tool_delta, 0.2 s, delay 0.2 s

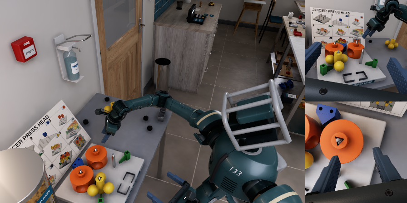R -214 891 825, -44 90 -4, -14 -2 99, 55. L 63 776 481, -76 7 64, 65 7 76, 110. Base. Camera 1078, 3 62 78, 100 -4 0

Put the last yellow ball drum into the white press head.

R490600498489501519504 L499500500 B500500500
